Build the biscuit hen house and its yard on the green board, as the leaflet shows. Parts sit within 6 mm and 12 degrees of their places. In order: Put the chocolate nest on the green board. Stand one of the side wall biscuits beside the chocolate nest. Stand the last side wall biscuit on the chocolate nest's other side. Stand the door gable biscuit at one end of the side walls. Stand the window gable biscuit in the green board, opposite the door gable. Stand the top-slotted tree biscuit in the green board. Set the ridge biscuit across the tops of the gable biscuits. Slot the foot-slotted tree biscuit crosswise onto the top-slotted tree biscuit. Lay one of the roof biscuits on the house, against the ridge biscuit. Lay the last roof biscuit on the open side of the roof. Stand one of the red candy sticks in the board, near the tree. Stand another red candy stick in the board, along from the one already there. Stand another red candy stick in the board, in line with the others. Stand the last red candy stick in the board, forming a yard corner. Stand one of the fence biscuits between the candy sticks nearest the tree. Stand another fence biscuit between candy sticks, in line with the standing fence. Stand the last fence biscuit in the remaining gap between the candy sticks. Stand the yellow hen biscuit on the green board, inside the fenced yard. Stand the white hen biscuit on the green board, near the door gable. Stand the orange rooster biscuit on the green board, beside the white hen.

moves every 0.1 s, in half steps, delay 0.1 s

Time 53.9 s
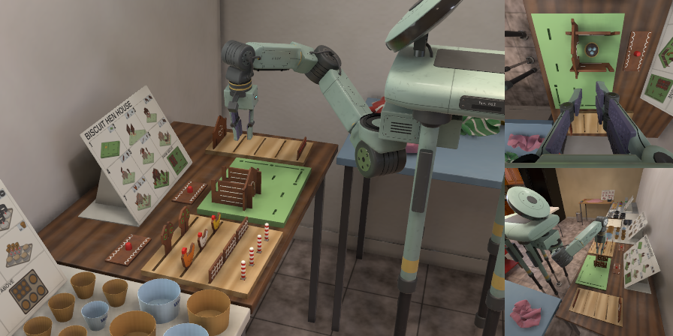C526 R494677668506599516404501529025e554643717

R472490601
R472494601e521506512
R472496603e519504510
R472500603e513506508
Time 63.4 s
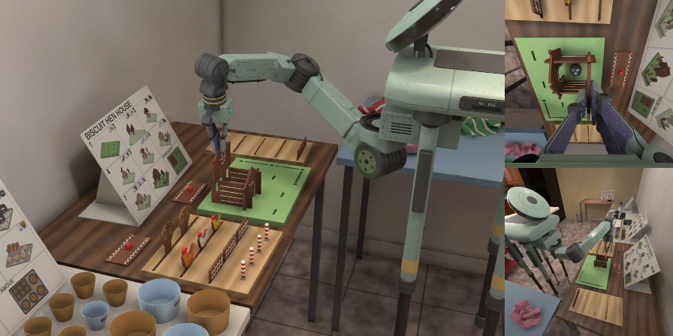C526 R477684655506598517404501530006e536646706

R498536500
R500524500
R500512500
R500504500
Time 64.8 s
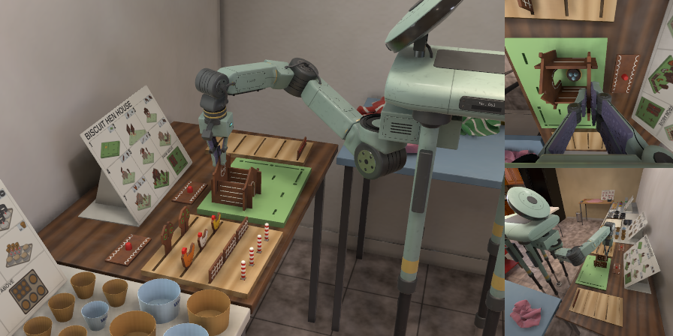C526 R477694655506598517404501530006e536650708

R500524500
R500524500
R500524500
R500522502
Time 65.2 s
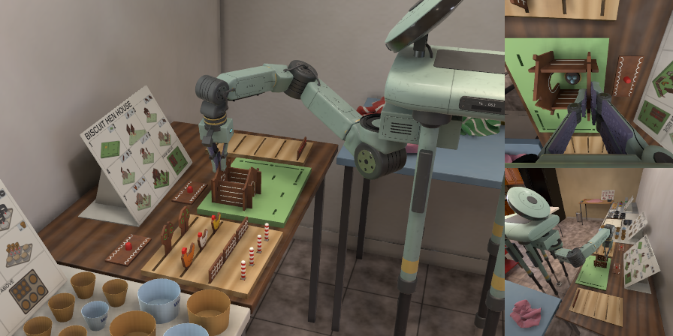C526 R477699655506598517404501530006e535652709

R500516500
R500510500
hold
hold
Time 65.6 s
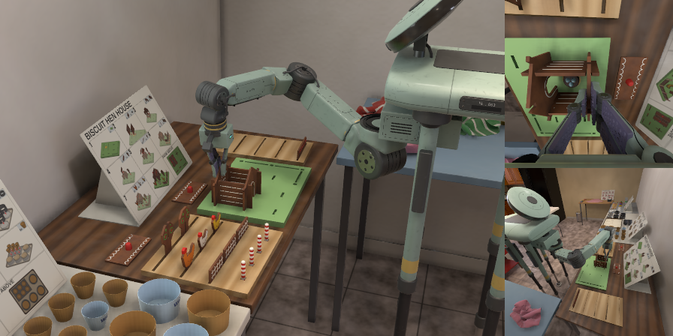C526 R477702655506598517404501530006e535653709

R500502500500498500504
hold
R500500500500500500500
hold
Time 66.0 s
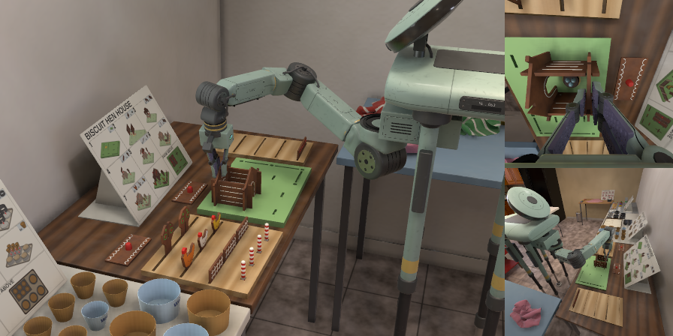C526 R477702655506598517404501529010e535654710

hold
hold
hold
hold
R500476500500500500503
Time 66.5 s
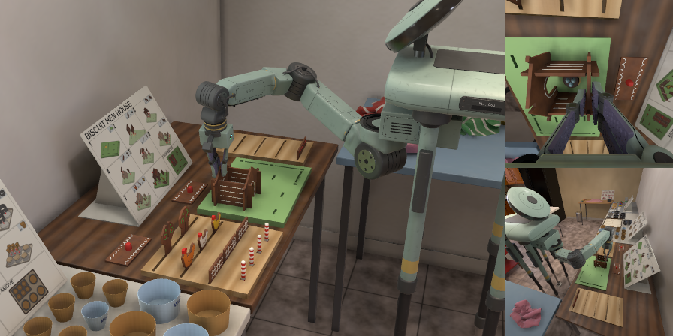C526 R477702655506598517404501529010e535654710

R500450498500500500506
R499426494
R494414485500500500503
R483418460
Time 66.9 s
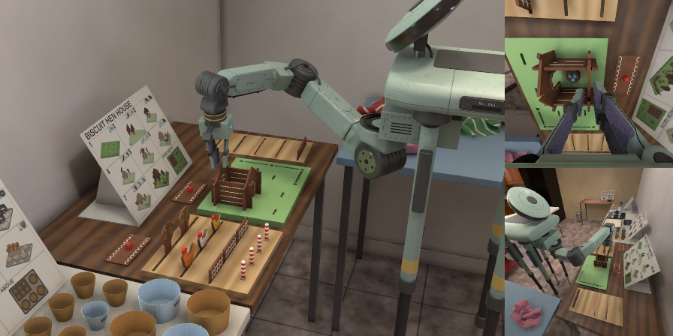C526 R477690654506598517404501529017e535647706

R473436434500502500503
R464460415
R461480407500502500523
R459496405
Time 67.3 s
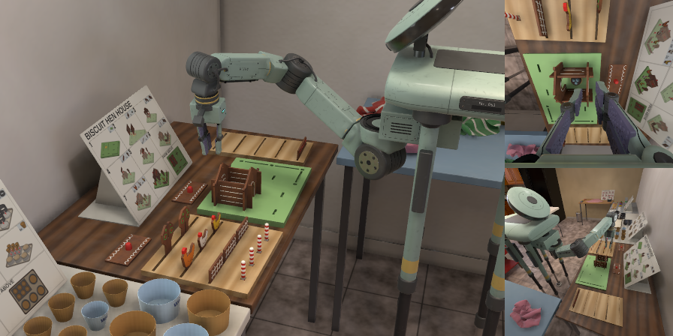C526 R470678639506598516405501530023e525642690

R459502403
R459508403
R459514405502502502500
R459520407
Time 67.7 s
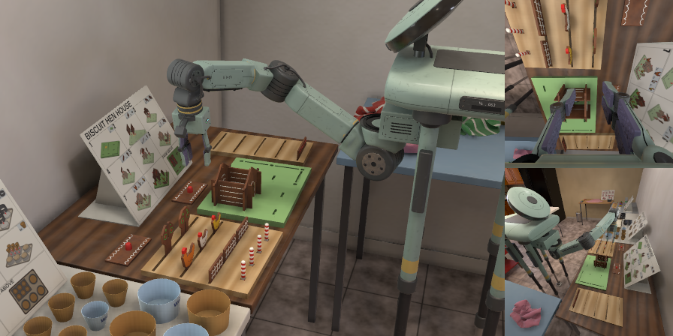C526 R462678618507598516405501531045e515643670

R459526403500502502500
R459532403
R459536407
R462544413500502504500
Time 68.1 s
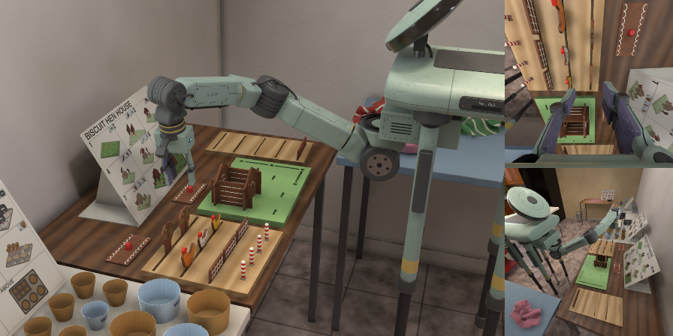C526 R453684598507598517405501532045e509649646

R467552424
R478556449
R487554472
R493534491
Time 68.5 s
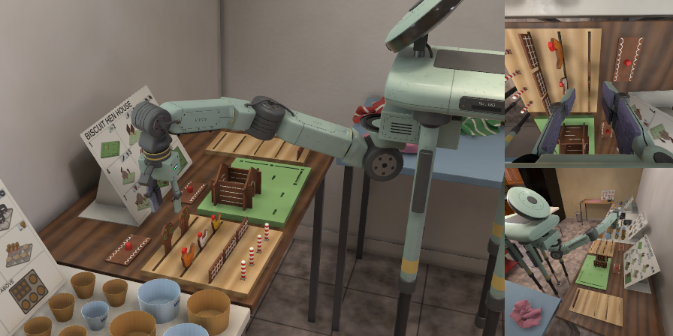C526 R447694584506598517406500533045e507656634

R498514498
hold
hold
R500512498500500500497
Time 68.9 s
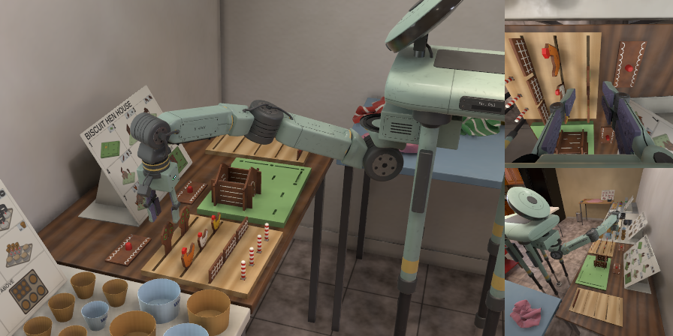C526 R447697583505598517406500533045e507657634

R500524498
R500530500500500500494
R500532500500500500491
R500530500
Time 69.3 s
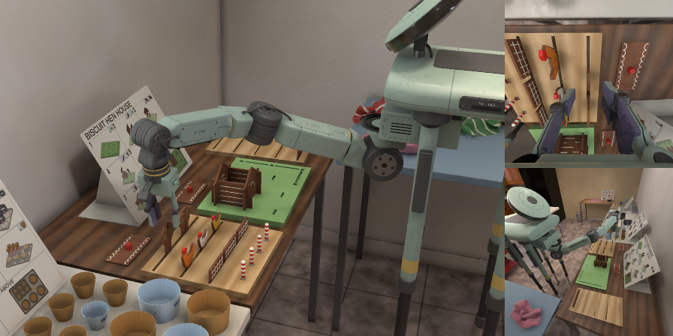C526 R447702583505598517406500533045e506659636

R500524498
R500518500500500500491
R500514500
hold
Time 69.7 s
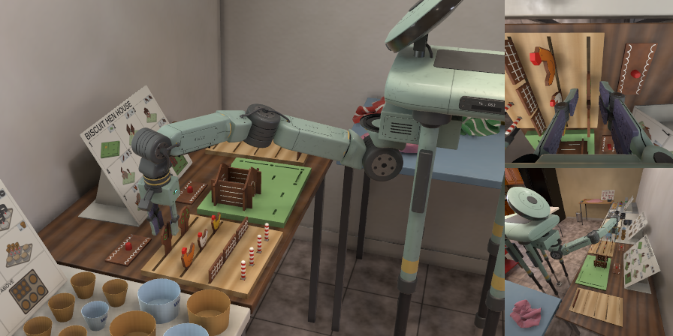C526 R447707583505598517406500533033e505660637

hold
R500500500
hold
R500500500500500500503
hold
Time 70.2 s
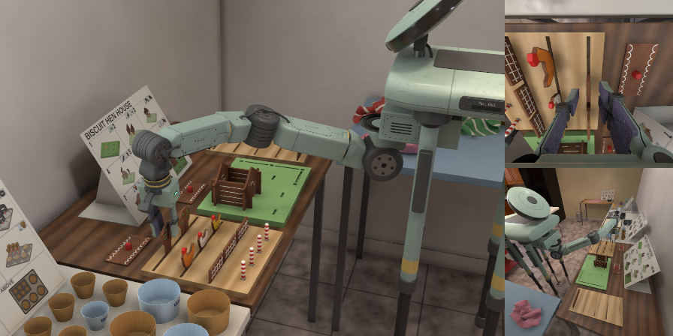C526 R447708583505598517406500533033e505661637

R500498500500500500505
hold
R500498498500500500503
hold
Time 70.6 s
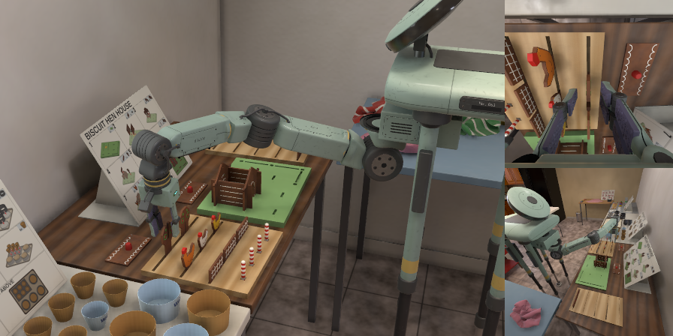C526 R447708583505598517406500533042e505661637

R500500500500500500503
R500502502
hold
R500502500
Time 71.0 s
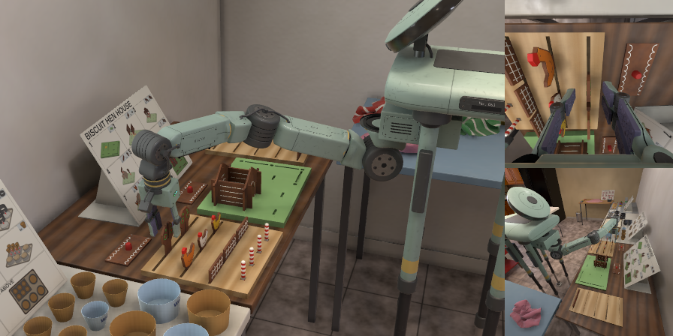C526 R447708583505598517406500533045e505661637

hold
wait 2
R500500500500500500497
R500498500500500500494
hold
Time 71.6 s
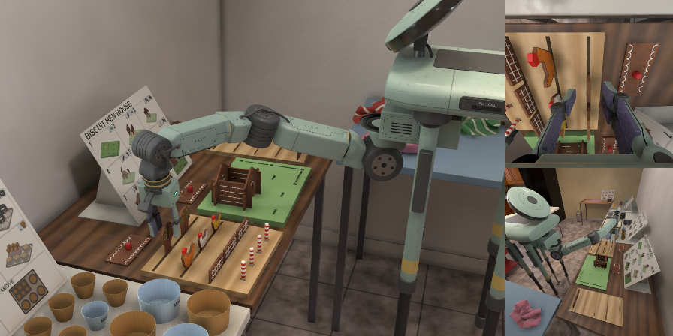C526 R447708583505598517406500533039e505661637

R500496500500500500497
R500498500
R500502500500500500497
hold
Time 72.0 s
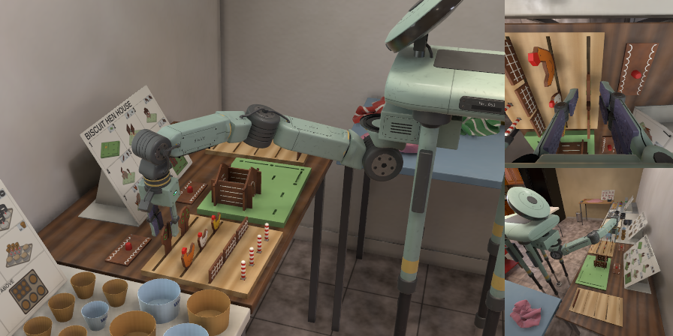C526 R447707583505598517406500533033e505661637

R500504500
hold
hold
hold
R500498500500500500503
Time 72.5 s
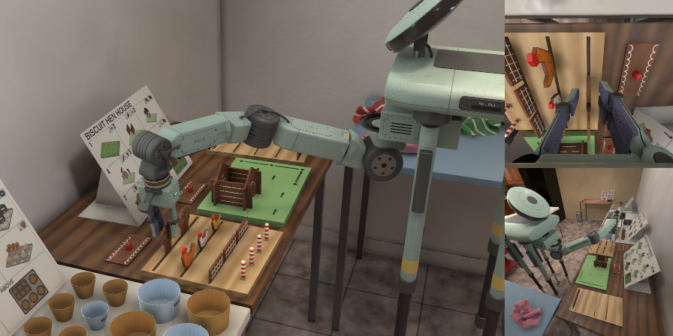C526 R447708583505598517406500533033e505661637

R500498500500500500506
R500496500
hold
R500500498500500500503
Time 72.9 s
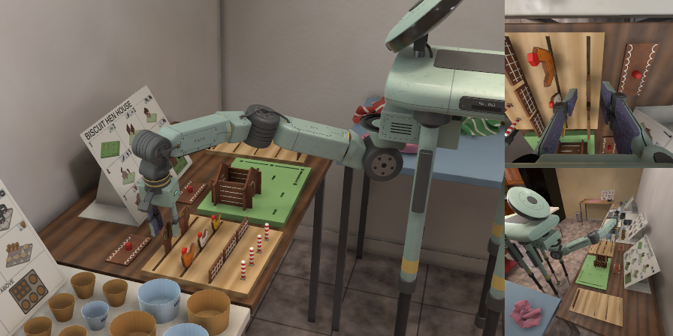C526 R447707583505598517406500533039e505661637

R500502500500500500506
R500502500
R500502500
hold
hold
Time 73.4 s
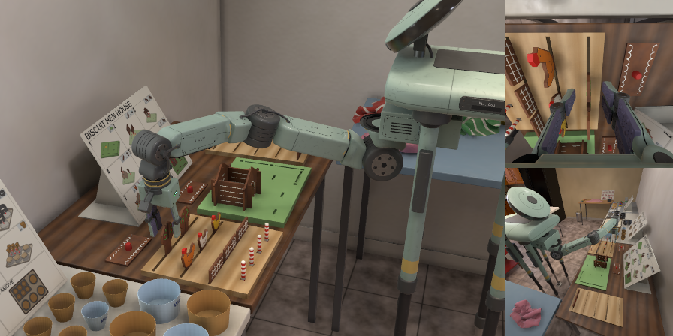C526 R447708583505598517406500533045e505661637

hold
R500500500500500500497
R500498500500500500494
hold
R500498500500500500495
hold
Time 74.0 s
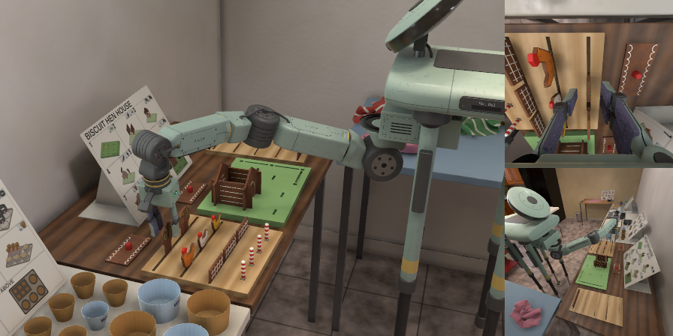C526 R447708583505598517406500533038e505661637

R500500500500500500497
R500502500
hold
hold
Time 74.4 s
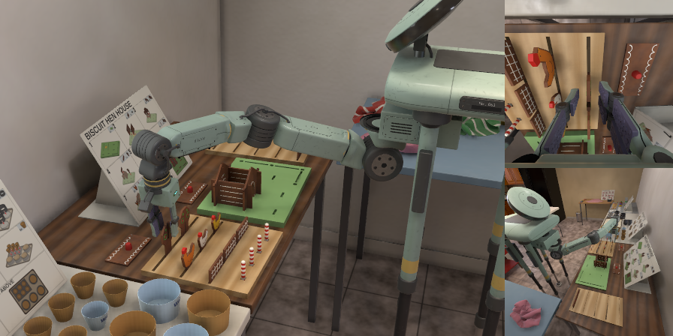C526 R447708583505598517406500533033e505661637

hold
R500500500500500500503
R500500500500500500506
R500498500
R500498500500500500503
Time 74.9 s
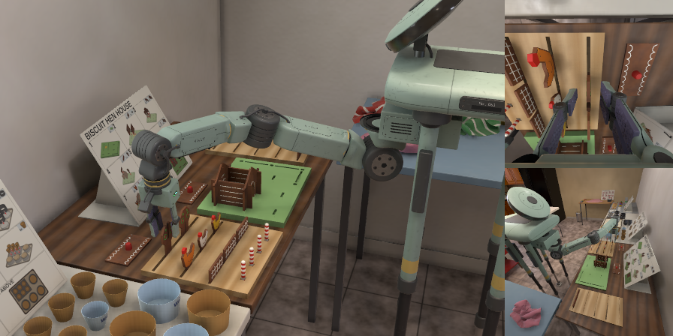C526 R447708583505598517406500533039e505661637

hold
R500500500500500500503
R500502500
hold
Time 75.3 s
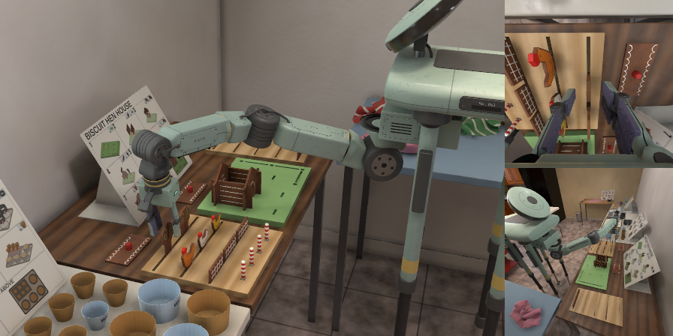C526 R447708583505598517406500533045e505661637

R500502500
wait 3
R500500500500500500497
R500498500500500500494
hold
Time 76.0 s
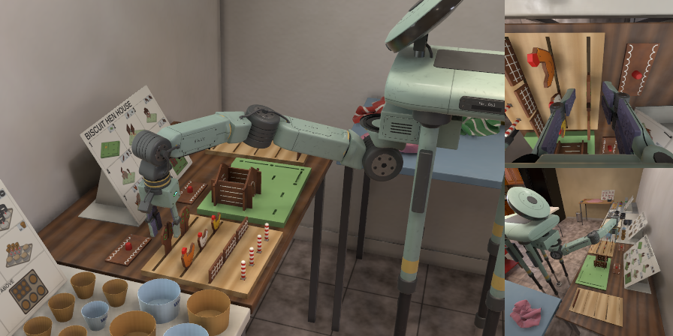C526 R447708583505598517406500533042e505661637

R500498500500498500496
hold
R500500500500500500497
R500502500
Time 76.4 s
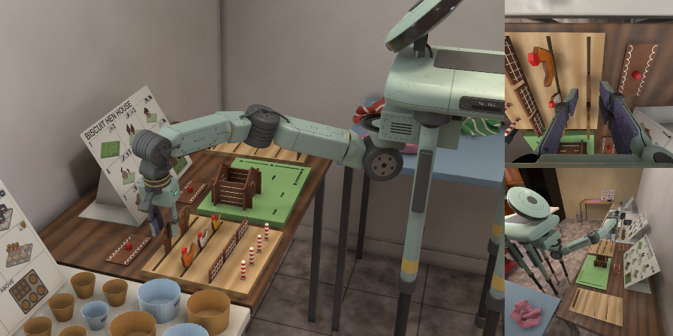C526 R447708583505598517405500532034e505661637

hold
R500502500
hold
hold
R500500500500500500475
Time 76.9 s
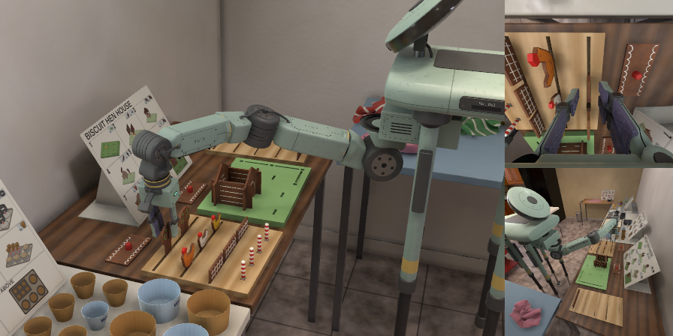C526 R447708583505598517405500533033e505661637

hold
hold
hold
hold
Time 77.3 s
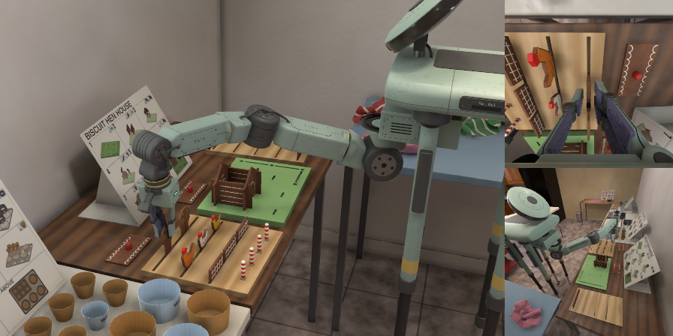C526 R447708583505598517405500533010e505661637

hold
hold
hold
R500480500
R504456504
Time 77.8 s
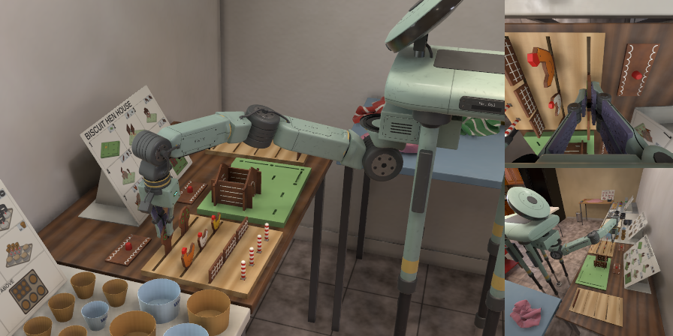C526 R447708583505598517405500533006e505660637

R514434518
R526424535
R540434555
R550448570
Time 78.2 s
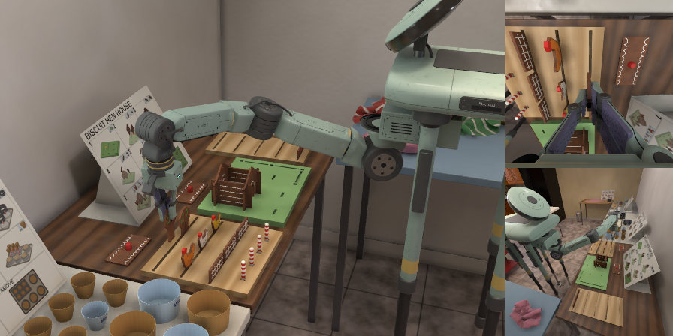C526 R451693588505598517405499533006e508652645

R557462581
R560470586
R560476588500498498500
R556478589
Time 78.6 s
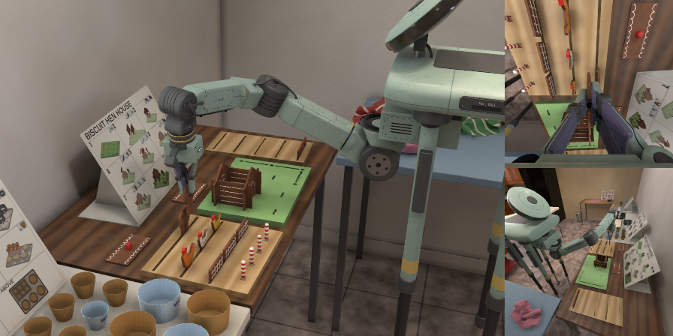C526 R463686605504599517405498532006e514645668

R554482593
R552484593
R549488596
R545490598
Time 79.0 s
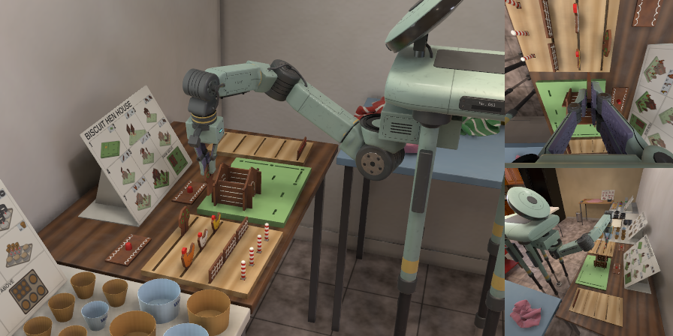C526 R475682625504599517405498531006e525642689

R541492597
R539496599500498498500
R534498603
R530500602
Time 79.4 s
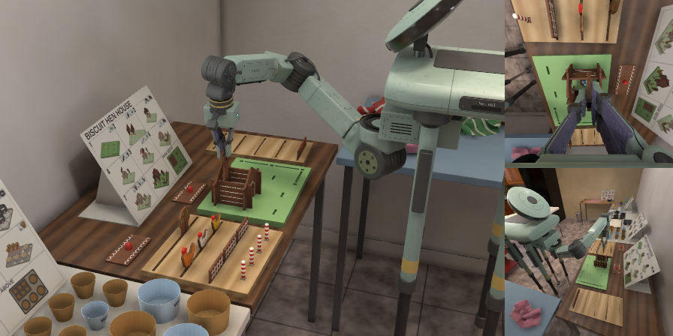C526 R483680643504599517405498531006e534643702

R526504604
R522506605
R520510605500498498500
R518518603e574502541
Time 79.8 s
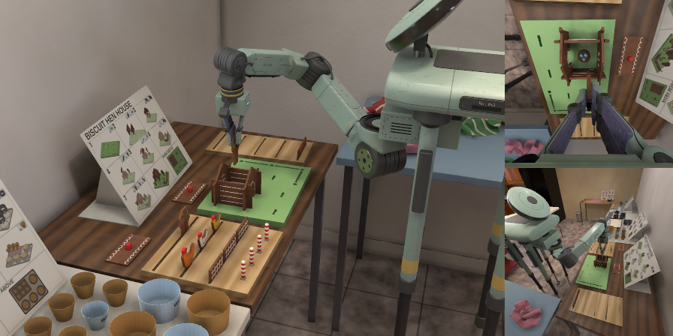C526 R488681666504599516405499531006e548647716

R515534596e572502537
R514548590
R510568568
R507580545
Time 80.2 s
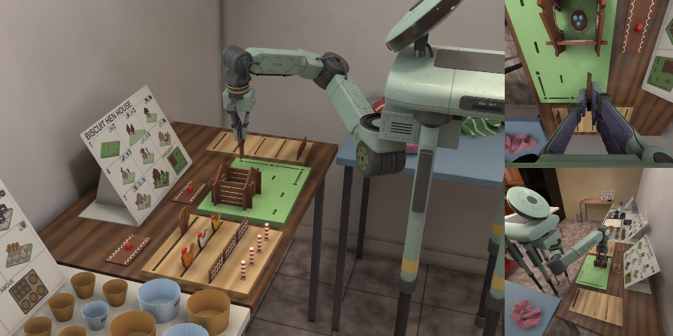C526 R492689689505599516405500530006e564653726

R503570523e520520514
R501552508e518492502
R502528502e512486497
hold
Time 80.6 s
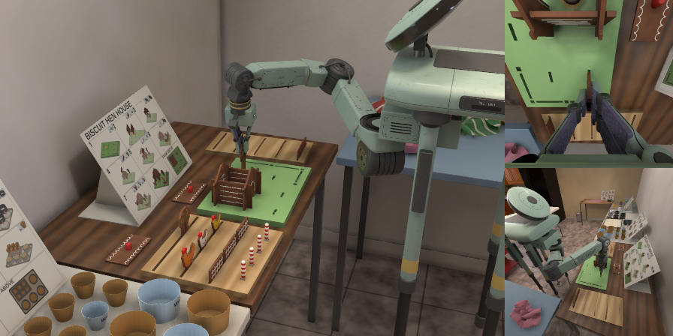C526 R493703693505598517405500530006e568655728

hold
hold
hold
R498502500
R496504500
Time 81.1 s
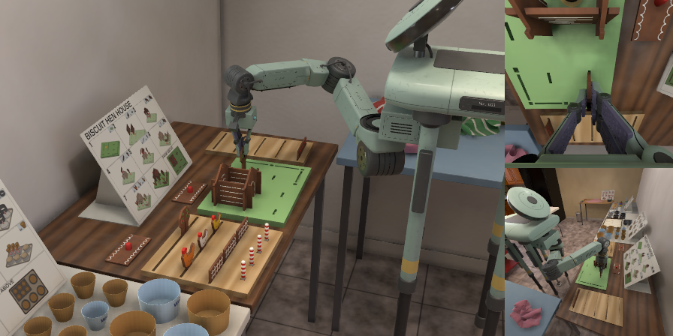C526 R493704693505598517405500530006e568655728

hold
R498504500
R500506500
R500510500
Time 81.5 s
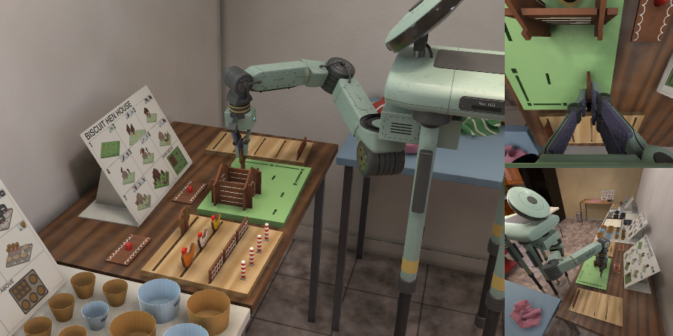C526 R493705693505598517405500530006e567655728

R500510500
R500510500
R500510500
R500508500
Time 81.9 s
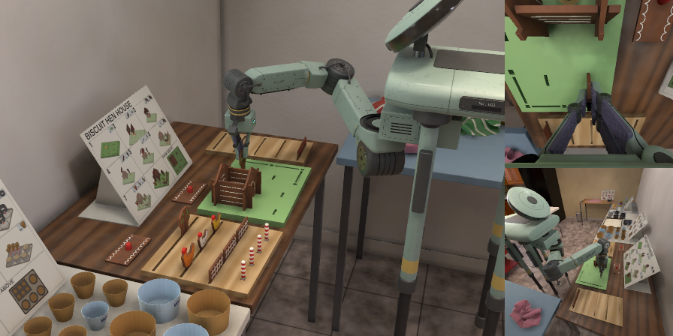C526 R493707693505598517405500530006e567656728

hold
hold
R500500500500500500504
hold
hold
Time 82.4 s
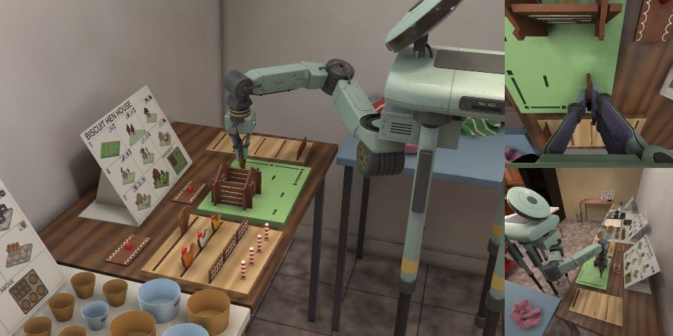C526 R493707693505598517405500530006e567656728

hold
hold
hold
hold
